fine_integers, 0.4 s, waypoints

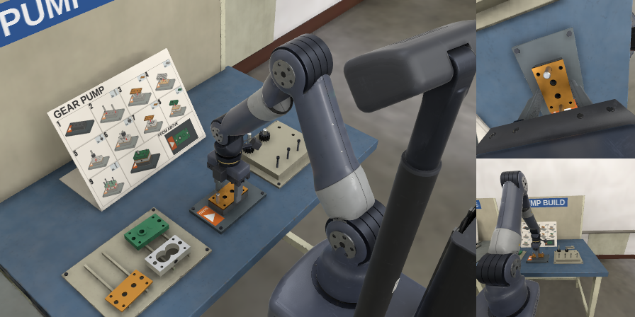R 459 -24 49, 0 0 -100, -100 -3 0, 56. Base. Camera -222 700 1081, 49 -55 -67, -74 -68 2
45921,-2363,4881,22557,-21865,-60,5576,0,0,0

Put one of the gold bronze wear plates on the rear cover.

45952,-2383,4825,22571,-21864,-78,7076,18,60,-5
